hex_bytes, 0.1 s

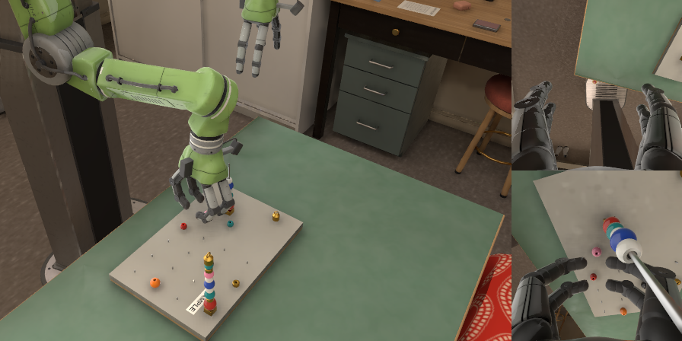R -85 678 695, -10 99 -10, 71 0 -70, 23, tips 18 -20 131, 18 20 131, -18 20 131, -18 -20 131. L 28 503 1025, 0 100 0, -34 0 -94, 126, tips 18 74 147, 18 -74 147, -18 -74 147, -18 74 147. Base. Camera 726, 2 63 77, 100 -4 0

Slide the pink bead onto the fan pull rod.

811803848800800800CF9800800800800800800800800800800800800800800800800800800000800800800800800800800800800800800800800800800
